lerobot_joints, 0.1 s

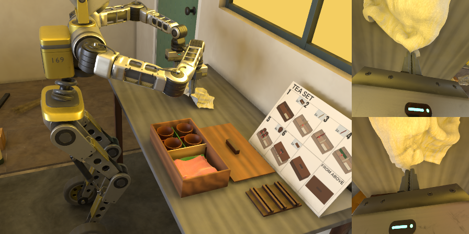R joints 76 28 -74 87 -103 99 -41, 489 -115 105, 0 0 -100, 99 13 0, 2. L joints 93 23 -98 87 93 -84 -25, 478 77 109, 0 0 -100, -100 -4 0, 1. Torso joints 363. Base. Camera -58 -1337 803, 31 79 -53, 94 -32 7
{"right_j1.pos": 75.9, "right_j2.pos": 27.5, "right_j3.pos": -74.0, "right_j4.pos": 86.9, "right_j5.pos": -103.1, "right_j6.pos": 98.7, "right_j7.pos": -40.9, "right_grip.pos": 2, "left_j1.pos": 92.8, "left_j2.pos": 23.4, "left_j3.pos": -97.6, "left_j4.pos": 86.7, "left_j5.pos": 93.1, "left_j6.pos": -84.0, "left_j7.pos": -24.8, "left_grip.pos": 1, "t1.pos": 362.8, "forward.pos": 0.0, "left.pos": 0.0, "turn_left.pos": 0.0}

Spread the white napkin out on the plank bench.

{"right_j1.pos": 78.2, "right_j2.pos": 28.0, "right_j3.pos": -72.5, "right_j4.pos": 86.8, "right_j5.pos": -101.3, "right_j6.pos": 101.3, "right_j7.pos": -38.4, "right_grip.pos": 0, "left_j1.pos": 94.8, "left_j2.pos": 23.6, "left_j3.pos": -95.9, "left_j4.pos": 86.1, "left_j5.pos": 94.7, "left_j6.pos": -86.7, "left_j7.pos": -25.6, "left_grip.pos": 0, "t1.pos": 362.8, "forward.pos": 0.0, "left.pos": 0.0, "turn_left.pos": 0.0}
